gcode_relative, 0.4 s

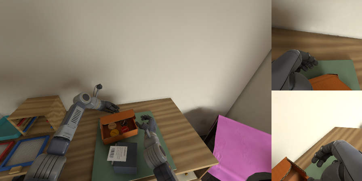R 521 -123 148, 78 45 -44, 53 -85 6, 30, tips 15 24 125, 24 70 126, 6 69 126, -10 39 64, -21 39 58. L 648 3 133, -29 -80 -52, -87 -1 50, 82, tips 15 3 124, 21 -94 126, 4 -94 125, -12 -94 122, -27 -95 107. Base. Camera 120 -17 644, 81 -16 -56, -19 -98 0

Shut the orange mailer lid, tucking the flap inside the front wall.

T1 G91 G1 X-20.4 Y-2.6 Z19.7 A-13.2 B8.5 C18.7 S30.7
T1 M100 (ring) 0.1 1.0 1.9
T2 G91 G1 X-1.9 Y0.4 Z-11.8 A0.0 B0.0 C0.0 S81.2
T2 M100 (thumb) -0.4 -1.8 0.3
